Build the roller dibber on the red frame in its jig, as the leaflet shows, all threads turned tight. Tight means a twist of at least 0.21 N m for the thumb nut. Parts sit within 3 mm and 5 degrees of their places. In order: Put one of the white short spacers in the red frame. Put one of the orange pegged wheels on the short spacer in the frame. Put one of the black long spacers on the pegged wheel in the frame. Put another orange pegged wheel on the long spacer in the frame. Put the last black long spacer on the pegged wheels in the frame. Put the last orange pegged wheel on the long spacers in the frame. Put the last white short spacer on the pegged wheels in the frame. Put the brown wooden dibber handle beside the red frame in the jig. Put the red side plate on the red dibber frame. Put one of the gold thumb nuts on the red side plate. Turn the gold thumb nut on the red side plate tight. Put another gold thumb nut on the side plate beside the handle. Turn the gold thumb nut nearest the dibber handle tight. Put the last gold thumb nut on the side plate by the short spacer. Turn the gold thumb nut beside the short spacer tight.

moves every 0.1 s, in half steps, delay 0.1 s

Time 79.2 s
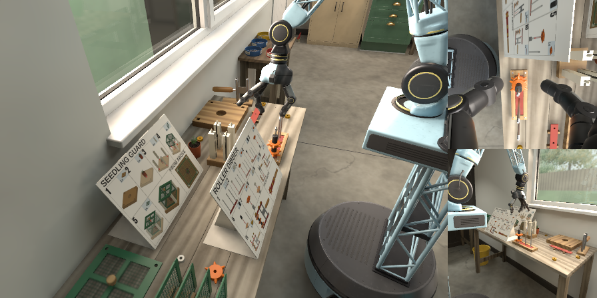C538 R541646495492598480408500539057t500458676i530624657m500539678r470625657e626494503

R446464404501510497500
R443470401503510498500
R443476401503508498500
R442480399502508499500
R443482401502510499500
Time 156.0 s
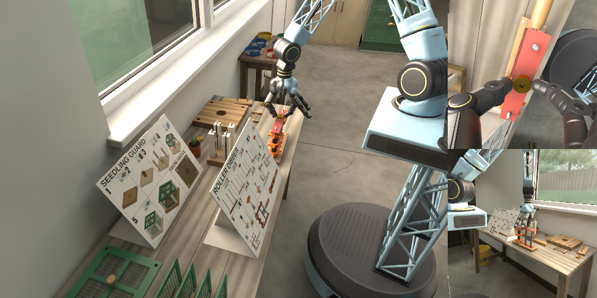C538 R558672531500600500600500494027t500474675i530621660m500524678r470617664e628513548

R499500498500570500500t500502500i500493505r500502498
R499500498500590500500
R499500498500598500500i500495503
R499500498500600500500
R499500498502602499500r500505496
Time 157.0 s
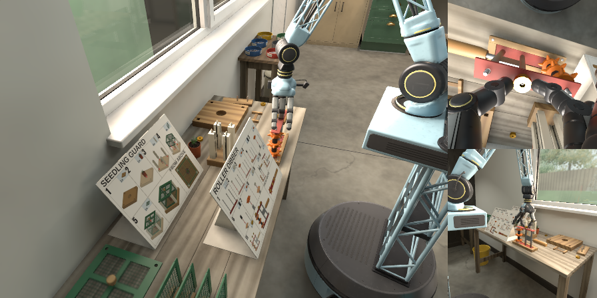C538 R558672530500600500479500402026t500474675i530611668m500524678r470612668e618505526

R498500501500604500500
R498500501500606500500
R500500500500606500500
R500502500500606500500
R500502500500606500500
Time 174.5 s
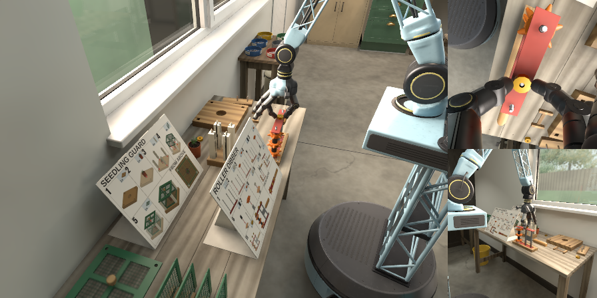C538 R558673531500600500401500515026t500474676i530611668m500523678r470611667e610503510

R500500500500612500500
R500500500500612500500
R500500500500612500500
R500500500500612500500
R500500500500612500500
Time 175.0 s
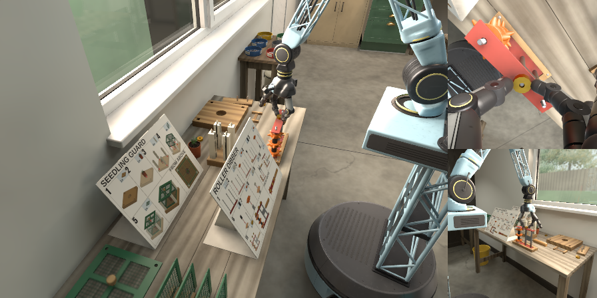C538 R558673531500600500465500594026t500474676i530611668m500523678r470611667e605503499

R500500500502612499500
R500500500502608499500
R500500500500606500500
R500500500500604500500
R500500500500604500500
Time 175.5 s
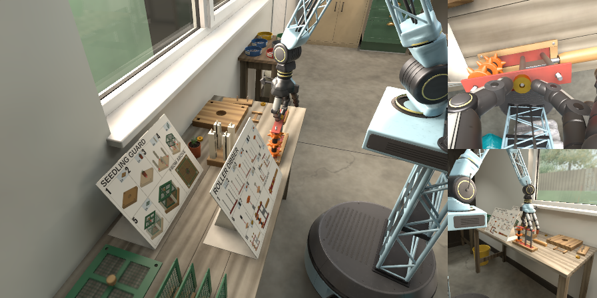C538 R558673531500600500562500578026t500474676i530611668m500523678r470611667e599505488

R499500498502602499500
R500500500502602499500
R500500500500602500500e471520447
R500500500500602500500
R500502500500600500500
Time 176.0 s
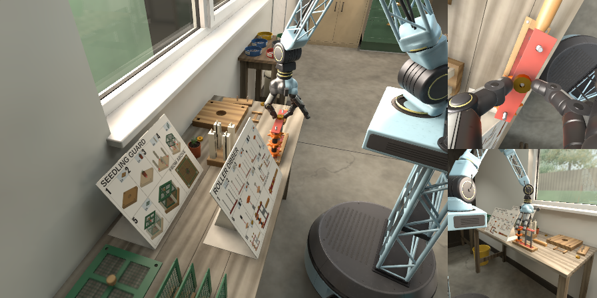C538 R558673531500600500600500493026t500474676i530611668m500523678r470611667e593508475

R500500500500598500500m500497499r500499500
R500500500500588500500t500501500m500499500
R499500498500576500500t500499500m500501500r500501500
R500500500500550500500
Rt500499500
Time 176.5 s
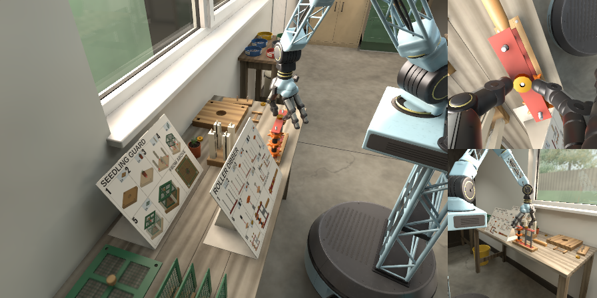C538 R558673530500600500564500423028t500473676i530611668m500525678r470612667e587514463

Rt500499500m500501500r500499500
Rt500497500m500502500r500501499
Rr500500499
R500500500500476500500i500504497m500502500r500504497
R500500500500446500500i500509494r500508494
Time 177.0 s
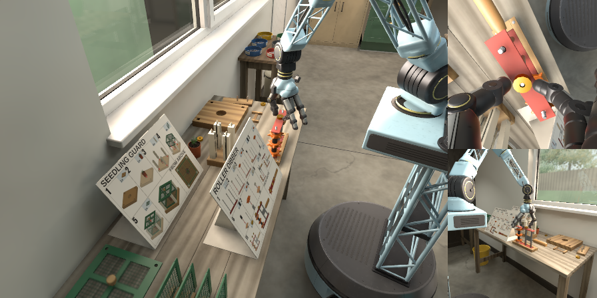C538 R558673530500600500561500421032t500471676i530611668m500526678r470612667e586515462

R501498502500422500500i500510492r500510493
R500498500500408500500i500509493r500508494
R500500500500402500500i500506495r500504496
R501500502500400500500r500502498
R501500502500400500500i500501499r500502498
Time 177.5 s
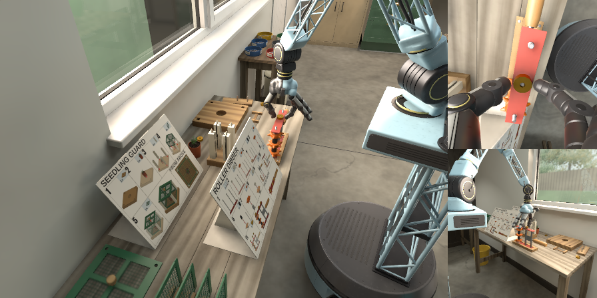C538 R558673530500600500599500490034t500470676i530624658m500528678r470622659e591510472

R500498500500400500500
R500498500500398500500r500501499
R500500500500398500500i500502498
R500500500500398500500
R500500500500396500500
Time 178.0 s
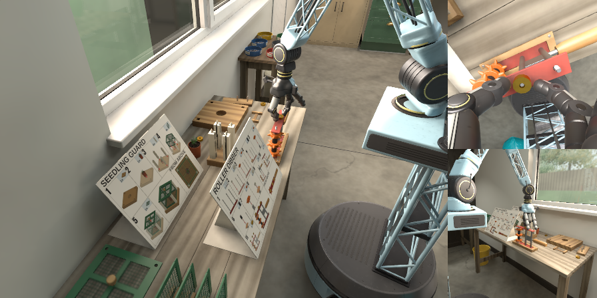C538 R558673531501600501566499576034t500470676i530623659m500528678r470624657e597506484

R500498500498396501500
R500500500498394501500
R501500502500394500500
R500500500500392500500
R500498500500390500500
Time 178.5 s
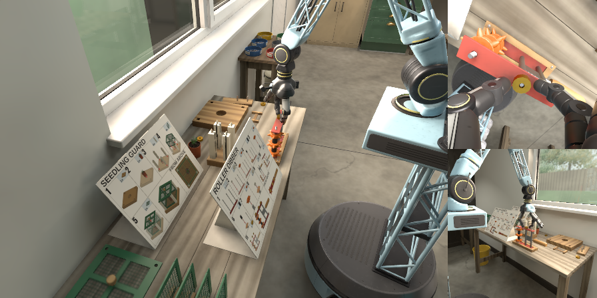C538 R558673531500600501472499596034t500470676i530623659m500528678r470624657e603503495

R500498500500388500500
R500500500500388500500
R500500500497388499500
R500500500497388499500
R500500500500388500500
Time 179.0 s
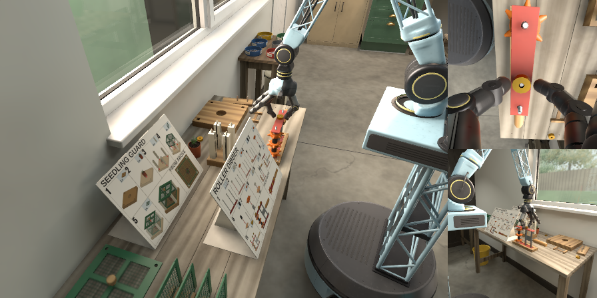C538 R557673530500600500403500523034t500470676i530623659m500528678r470624657e608503506

R502500499500388500500
R502500499500388500500
R501500502500388500500
R500500500500392500500
R500500500498394501500
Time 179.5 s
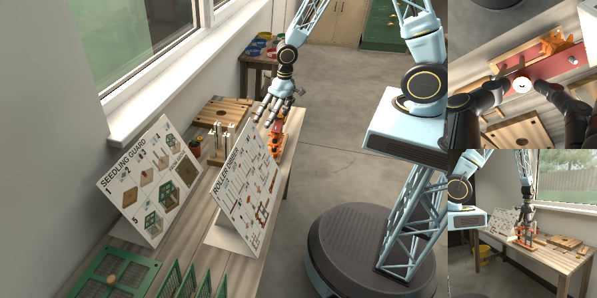C538 R558673530500600501433501426034t500470676i530623659m500528678r470624657e613503517

R501500502498396501500
R501500502500396500500
R500500500500396500500
R500500500500398500500
R501500502500398500500
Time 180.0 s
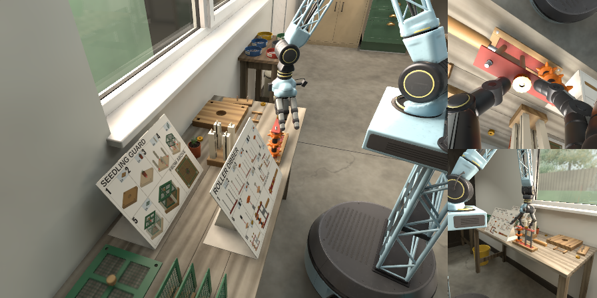C538 R558673530500600500524500403034t500470676i530623659m500528678r470624657e619506529

R502500499500398500500
R500500500500400500500
R500500500500402500500i500502498m500499500
R500500500500410500500t500504500m500496500
R500502500500420500500t500505500m500495500
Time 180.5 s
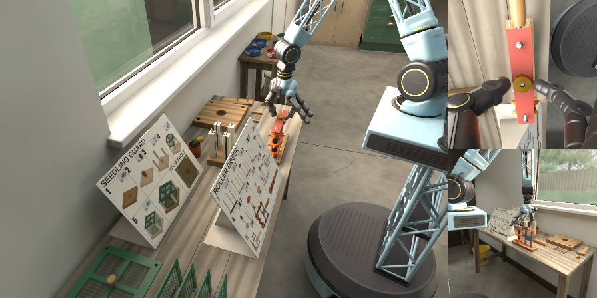C538 R558673530500600500589500455034t500470676i530623659m500528678r470624657e625510542

R500500500500448500500t500502500m500499500
R500500500498478501500t500503500i500501499m500495499r500497502
Rt500502499i500499501r500493506
Rt500503499i500497502
R500500500500504500500i500497502m500496499r500494505
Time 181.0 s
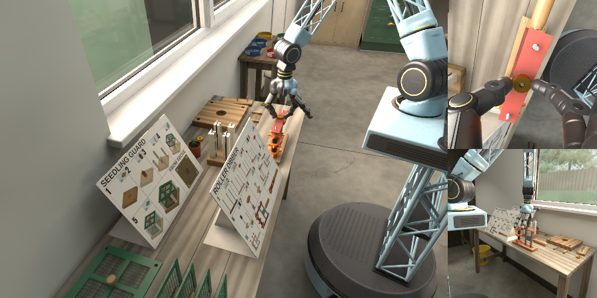C538 R558673530500600500600500494026t500474676i530620661m500523678r470620661e628514548

R500500500500524500500i500498502r500493505
R500500500500554500500i500494504r500494504
R499500498500578500500r500495503
R499500498500594500500
R500500500500602500500i500497502
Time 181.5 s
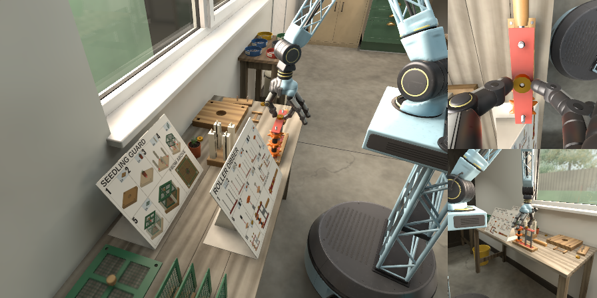C538 R558673530500600500588500452026t500474675i530613666m500523678r470611667e626511543

R500500500499604498500
R500500500499604498500
R500500500500606500500
R500500500502606499500
R499500498502606499500
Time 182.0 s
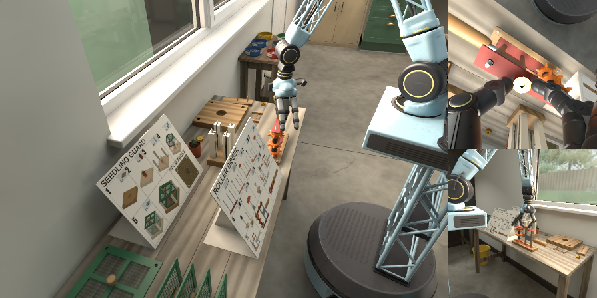C538 R558673530500600500508500400026t500474675i530610668m500523678r470610667e620506530

R500500500500608500500
R500500500500608500500
R500500500500608500500
R499500498500610500500
R501500497500610500500
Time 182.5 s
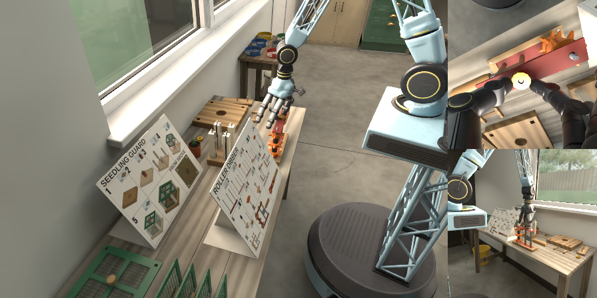C538 R557673531500600500420500440024t500473676i530610668m500521677r470610667e614504518

R501502497500610500500
R500502496499608498500t500503500
R500500496499600498500t500501500m500498500
R501500497500584500500t500499500m500499500
R500502500500550500500
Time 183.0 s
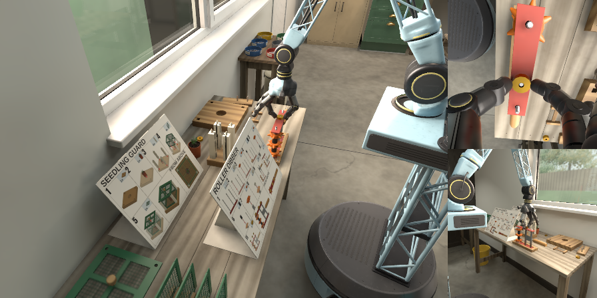C538 R557673531500600500406500534027t500472676i530610668m500522678r470610667e608503508

Rt500499499m500500499
R501500502t500499499m500501499
Rt500497500m500502500
Rt500497500m500502500
Rt500498500
Rt500500501i500506496m500503500r500506496
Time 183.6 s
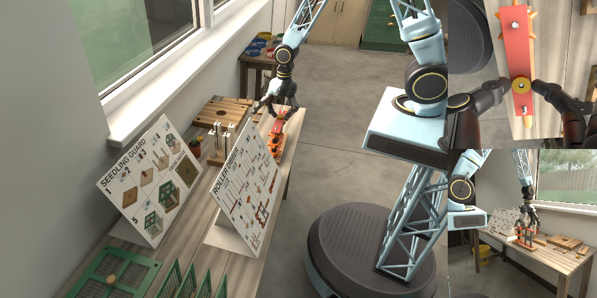C538 R557674531500600500412500547032t500469676i530610668m500524677r470610667e607503506

R500500500500496500500t500501500i500510493m500503500r500510493
R500498500500472500500i500511492r500510493
R502498499500446500500i500508494r500508494
R502498499500426500500i500504496m500501501r500505496
R500498500500414500500i500502498
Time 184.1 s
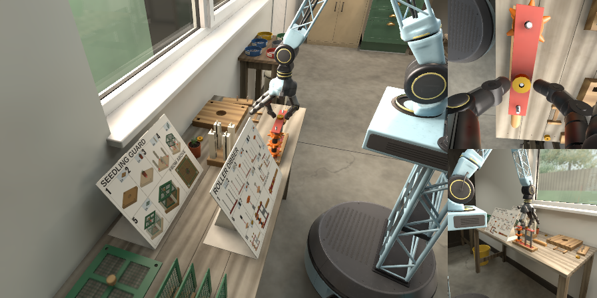C538 R558673530500600500402500521034t500470676i530623659m500527678r470623659e608503508

R500500500500410500500i500504497r500501499
R500500500500412500500i500503497
R500500500500420500500i500503497
R500500500500434500500
R500502500498462501500i500501499
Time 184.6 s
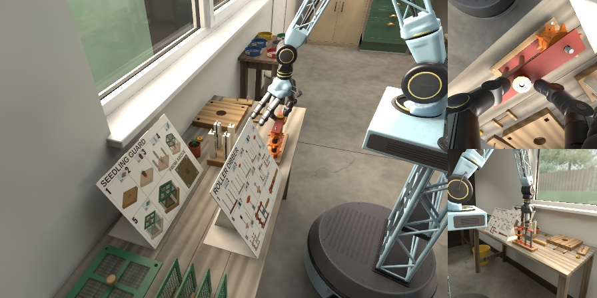C538 R557673530500600501417501445035t500470676i530624657m500528678r470624657e612503516

R500504500t500501500m500497500
Rt500505500m500494500
Rm500494500
Rt500505500m500495500
Rt500501500m500499499
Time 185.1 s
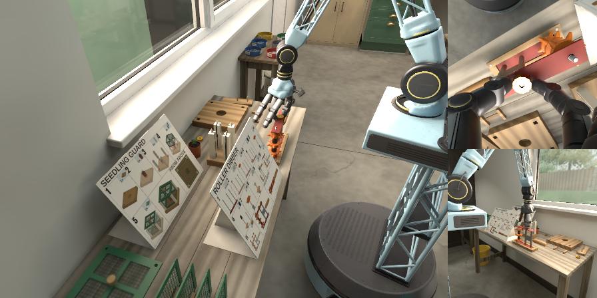C538 R557674530500600500423500437027t500473676i530625657m500523679r470624657e613504518

Rt500509497i500497503m500484494r500497502
Rt500518493i500493506m500470487r500493506
Rt500524490i500493506m500462481r500492506
R500500500500504500500t500524490i500492506r500492506
R501500502500526500500i500492506m500464482r500492506
R501500502500548500500t500523491i500492506m500465483r500492505
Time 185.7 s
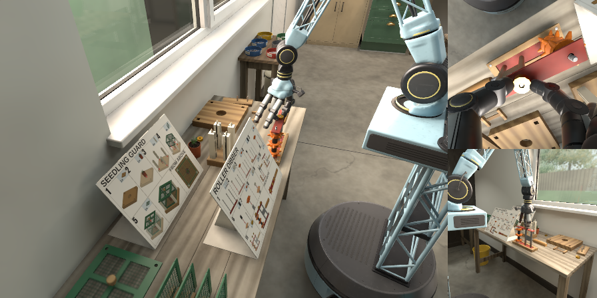C538 R557674530500600500421500439022t500475675i530616664m500521678r470615665e613504518

R500500500500560500500i500492505r500492505
R500500500502562499500t500522491i500492505r500492505
R500500500502562499500i500492505m500466483r500492505
R500500500500564500500i500492505r500492505
R500498500500564500500m500466484r500492504
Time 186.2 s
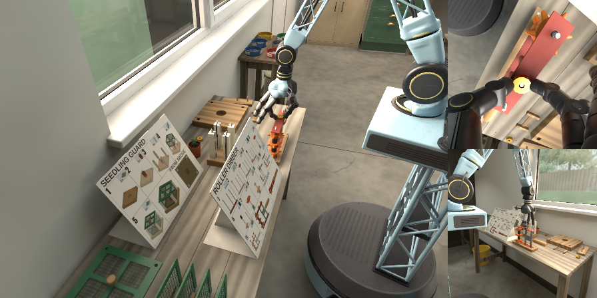C538 R557674530500600500401500489022t500475675i530604672m500521678r470602673e610503512

R500498500500562500500
R500500500500562500500
R500500500500558500500r500498501
R500500500500538500500
hold
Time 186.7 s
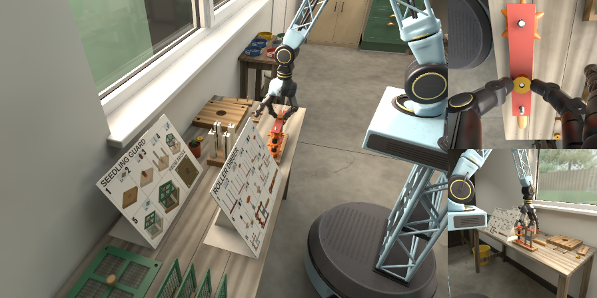C538 R558674531500600500409500542022t500475675i530599675m500521678r470595676e608503507

hold
hold
R500498496500494500500t500511496m500482493
R500498496500490500500t500501500m500499500
R498500497500492500500t500499500m500501500
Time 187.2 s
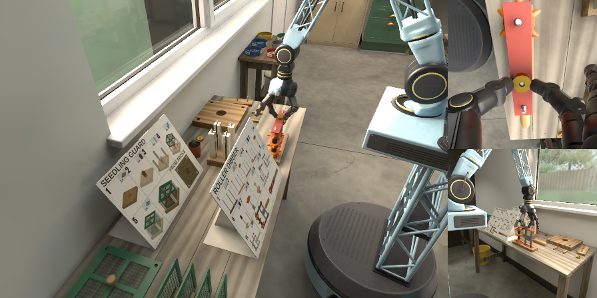C538 R558674531500600500410500543023t500475675i530599675m500521678r470595676e608503506

hold
R498500497t500500499
Rt500499500m500500499
Rt500496500i500502499m500504500r500502499
Rt500495500i500513492m500507500r500516492
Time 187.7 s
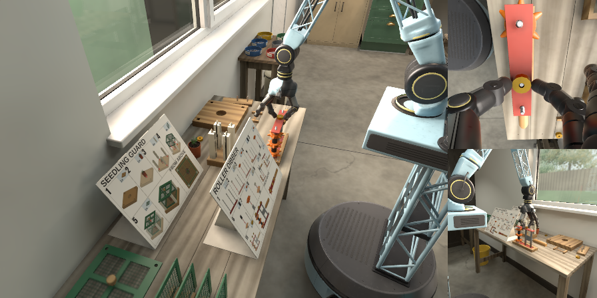C538 R557674531500600500409500541029t500472675i530599675m500524678r470595676e608503506

Rt500495500i500519488m500506500r500519489
Rt500499500i500518487m500502500r500516490
Rt500498500i500511491m500502500r500511492
R500496500t500500501i500508494r500511491
R500482500i500505496m500501500r500508493
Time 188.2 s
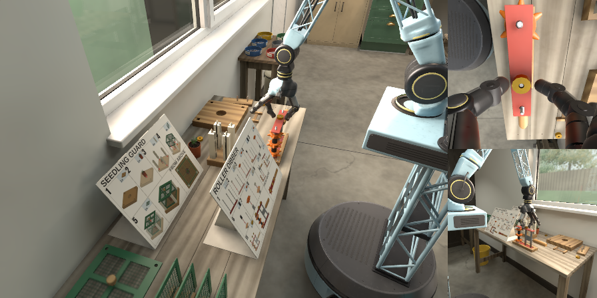C538 R557674530500600500409500540039t500467676i530620661m500530678r470617663e608503506

R500464500
R501458509500502500500i500501499
R500464522499506498500
R498478549499514498500t500500499r500501499
R498490578500522500500i500501499
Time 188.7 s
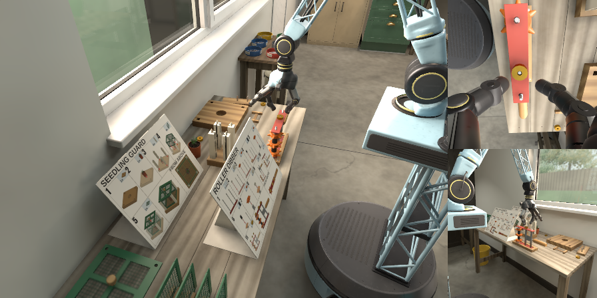C538 R557665534500600500410500543040t500467676i530624658m500530678r470624658e614499504

R497500602500530500500
R497510614500534500500
R496518616500534500500
R497520618502534499500
R497524618503534501500e465540549
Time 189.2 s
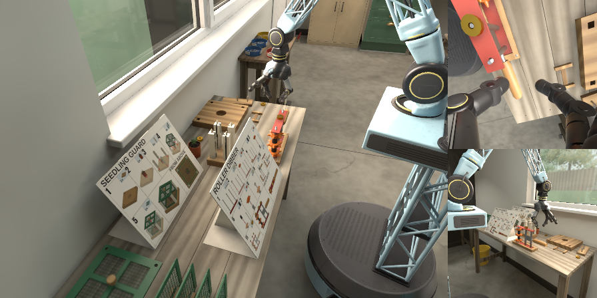C538 R556667562500600500426501567040t500468675i530624657m500530678r470625657e610505515

R495526615501534502500
R495530615501534502500
R496532616503534501500
R496536612503534501500
R496538612503534501500
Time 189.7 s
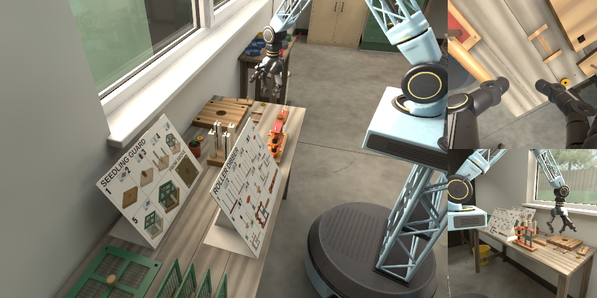C538 R554674590500600500448501586040t500467675i530624657m500530678r470625657e601517531

R498544611501532502500
R498548608501532502500
R497552602503530501500
R496556593503528501500
R495558574503522501500
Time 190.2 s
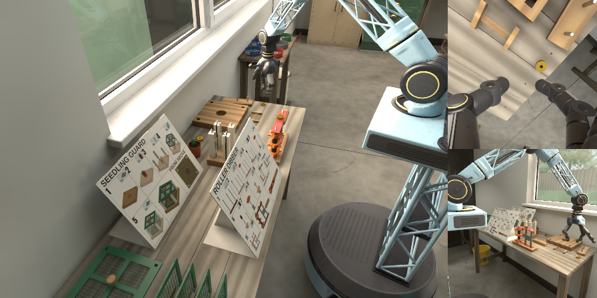C538 R553688621501600500479501598040t500467675i530625657m500530678r470625657e593535548

R499558553501514502500
R497554528501508502500
R498550511
R501534502
R502514499503500501500
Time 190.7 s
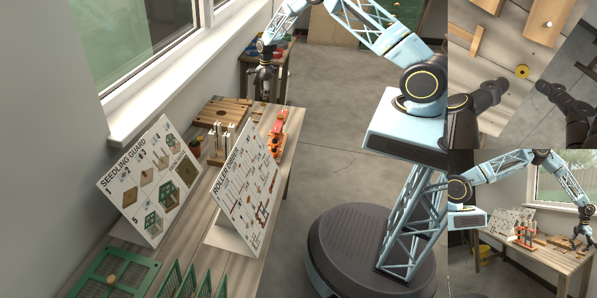C538 R552702631501600499489501599040t500467675i530625657m500530678r470625657e589551558

hold
hold
R497522499
R497546499
R499554498
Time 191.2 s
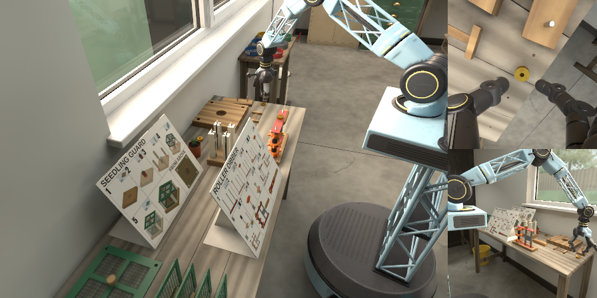C538 R552706631501600500489500599040t500467675i530625657m500530678r470625657e588553558

R500544500t500501500m500498500
R500526500t500504500m500495500
R500512500
Rt500504500m500495500
Rt500504500m500496500
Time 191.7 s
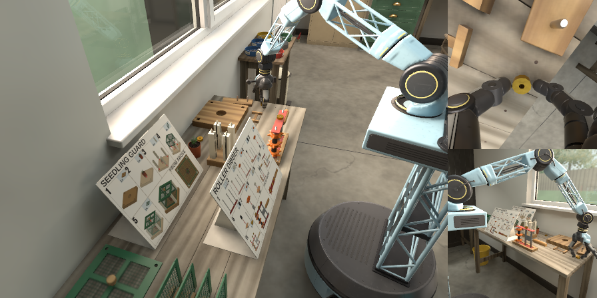C538 R552714631501600500489500599032t500471675i530625657m500526678r470625657e587560561

Rt500504500
Rt500501500i500499501m500497499r500499501
Rt500505499i500495504m500491497r500495504
Rt500509497i500493506m500484494r500493506
R500494500t500510496i500492506m500484494r500492506
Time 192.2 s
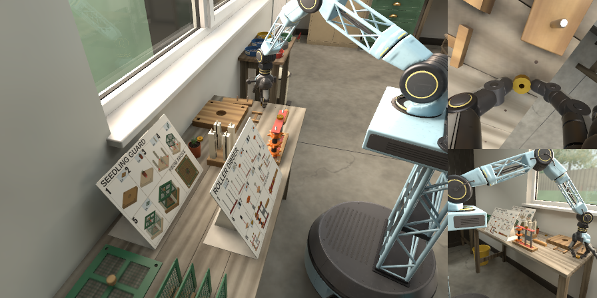C538 R552714631501600500489500599025t500473676i530622659m500522677r470622659e587560561

R500482500t500511497i500492506m500484495r500492506
R501466497t500511497i500492506r500492506
R500448493500494500500i500492505r500492505
R501432487500484500500t500510497i500492505r500492505
R503418472500466500500t500509497i500492505m500485495r500492505
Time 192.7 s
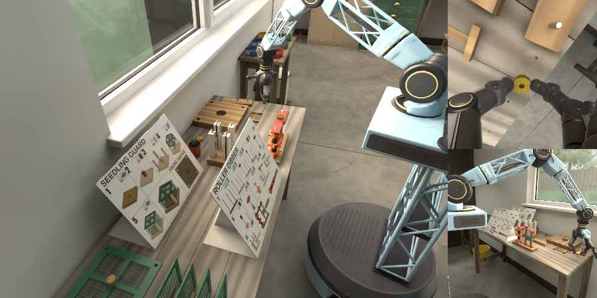C538 R552705630500600500486500599024t500475675i530609668m500522678r470609668e588554559

R506414454500446500500t500508497i500492505m500487495r500492505
R505412437500428500500t500507498i500492504m500488496r500492504
R506416425499414498500i500493504r500492504
R505424419499406498500i500494503r500494503
R506432417499404498500t500506498m500489496
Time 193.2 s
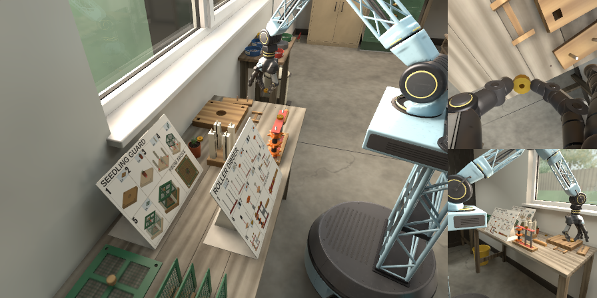C538 R554683615500600501431499573024t500474675i530598675m500522678r470597675e599533550

R506440417499404498500
R508444416498406497500
R506448417498406497500
R506452417497404499500
R506456417497404499500
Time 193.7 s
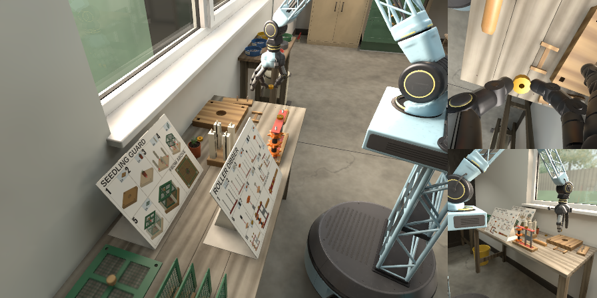C538 R556668593500600501400500493024t500474675i530595676m500522678r470595676e614515541

R506460417499404498500
R506464417499406498500t500508498m500488496
R508466416499406498500
R509470418497404499500
R506474417497404499500
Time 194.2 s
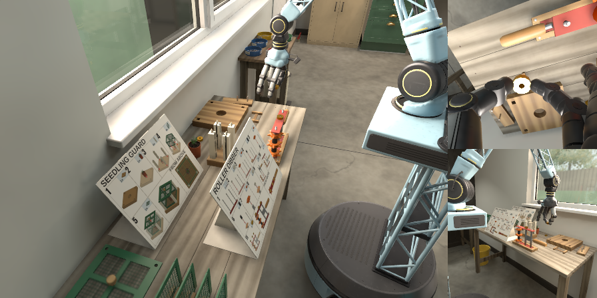C538 R558658571500600501443501418024t500474675i530595676m500522678r470595676e627505533

R505478419499406498500
R506484417499406498500t500506498m500490497
R506494420499410498500
R506506427497418499500
R503518446497438499500m500491497
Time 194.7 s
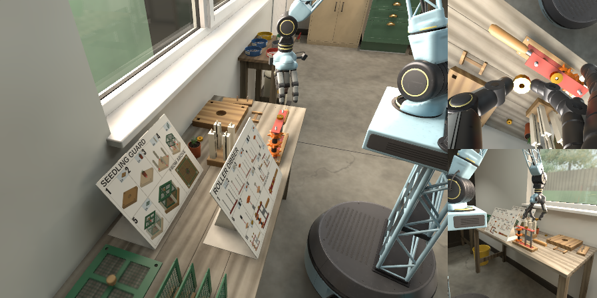C538 R560654550500600501526501403024t500474676i530595676m500522678r470595676e635499528

R502530466498460501500
R501540483498480501500t500505498
R501544494
R500528500
Rt500506498m500490497
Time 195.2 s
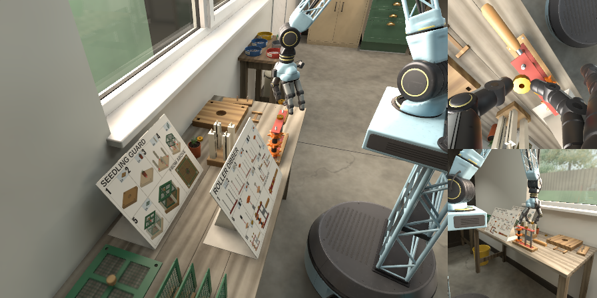C538 R561663543500600500550500414025t500474675i530595676m500522678r470595676e632502532

Rt500508498m500488496
hold
R502502499m500487496
R508514502m500488496
R515526505t500507498m500489496
